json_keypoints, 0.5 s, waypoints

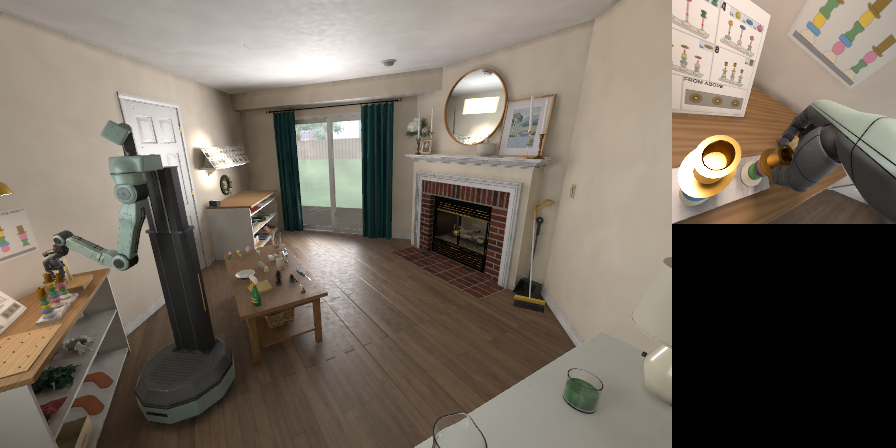R 147 -570 169, -2 -1 -100, -8 -100 1, 20, tips 15 29 148, 25 81 150, 8 53 84, -14 50 75. Base. Camera 1353 1292 853, -94 -16 -29, -15 99 -4
{"arm": {"points": [149.3, -568.8, 289.2, 149.1, -549.7, 169.1, 145.8, -589.4, 169.4], "thumb": [15.3, 28.5, 148.5], "index": [25.0, 81.4, 149.6], "middle": [8.4, 53.4, 84.3], "ring": [-13.9, 50.2, 74.7]}, "base": [0.0, 0.0, 0.000]}

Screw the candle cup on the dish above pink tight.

{"arm": {"points": [148.0, -568.9, 290.2, 147.0, -559.6, 170.1, 145.3, -579.6, 170.3], "thumb": [9.4, 50.0, 147.7], "index": [33.2, 60.2, 146.1], "middle": [8.4, 53.4, 83.9], "ring": [-13.9, 50.2, 74.4]}, "base": [0.0, 0.1, 0.000]}
